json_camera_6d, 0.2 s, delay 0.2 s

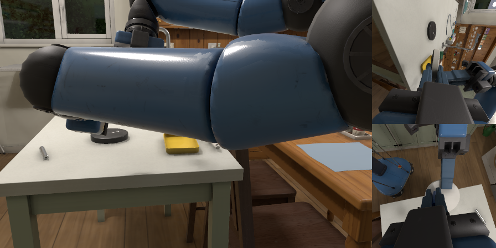R -104 -56 610, -9 93 -36, -98 -15 -16, 11. L -141 -22 585, 3 12 99, 13 -98 12, 15. Camera 266, 0 -97 -26
{"right": {"position": [-0.104, -0.056, 0.610], "rotation": [0.199, -0.340, -0.919, -0.976, -0.153, -0.155], "gripper": 0.011}, "left": {"position": [-0.141, -0.022, 0.585], "rotation": [-0.991, -0.127, 0.042, 0.131, -0.984, 0.120], "gripper": 0.015}}

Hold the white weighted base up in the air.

{"right": {"position": [-0.100, -0.056, 0.616], "rotation": [0.585, -0.380, -0.716, -0.809, -0.331, -0.486], "gripper": 0.000}, "left": {"position": [-0.140, -0.029, 0.584], "rotation": [-0.982, -0.181, 0.048, 0.187, -0.935, 0.303], "gripper": 0.000}}
